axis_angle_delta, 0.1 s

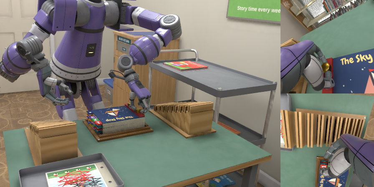R 365 -309 181, 64 65 -42, -30 -30 -91, 28, tips 15 26 125, 21 68 126, 4 69 125, -12 69 121. L 437 -11 73, 0 0 -100, -99 -12 0, 13, tips 18 -28 107, 18 -65 109, 6 -45 62, -10 -43 56. Base. Camera 1293 -787 538, -70 64 -31, 66 75 4

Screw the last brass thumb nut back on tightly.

right position: 0.0 0.0 0.0; gripper: 2.8; thumb: 0.0 0.0 0.0; index: 0.0 0.0 0.0; middle: 0.0 0.0 0.0; ring: 0.0 -0.1 0.0
left position: 0.1 0.0 0.0; rotation: 0.00 0.00 1.00 18.5; gripper: 1.6; thumb: 0.0 0.3 -0.1; index: 0.0 -0.3 -0.1; middle: 0.0 0.0 0.0; ring: 0.0 0.0 0.0
